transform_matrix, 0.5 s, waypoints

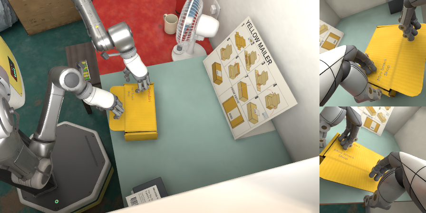R 351 -118 892, 0 -1 -100, 79 -62 1, 46, tips 14 20 134, 25 82 135, 7 82 136, -12 82 131. L 485 -42 875, -14 10 -98, -40 90 15, 46, tips 13 -19 134, 25 -81 136, 7 -82 135, -11 -82 131. Base. Camera 287 -607 1823, 24 40 -89, 89 -45 4
right matrix: 0.618 0.786 0.002 0.351 0.786 -0.618 -0.005 -0.118 -0.003 0.005 -1.000 0.892; gripper: 0.046; thumb: 0.014 0.020 0.134; index: 0.025 0.082 0.135; middle: 0.007 0.082 0.136; ring: -0.012 0.082 0.131
left matrix: -0.903 -0.404 -0.144 0.485 -0.420 0.902 0.104 -0.042 0.087 0.154 -0.984 0.875; gripper: 0.046; thumb: 0.013 -0.019 0.134; index: 0.025 -0.081 0.136; middle: 0.007 -0.082 0.135; ring: -0.011 -0.082 0.131
base: 0.000 0.000 0.000

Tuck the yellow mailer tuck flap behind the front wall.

right matrix: 0.616 0.788 -0.004 0.350 0.788 -0.616 0.003 -0.100 0.000 -0.005 -1.000 0.877; gripper: 0.045; thumb: 0.013 0.020 0.134; ring: -0.011 0.081 0.131
left matrix: -0.903 -0.404 -0.146 0.485 -0.420 0.901 0.107 -0.042 0.088 0.157 -0.984 0.874; thumb: 0.013 -0.019 0.135
base: 0.000 0.000 0.001
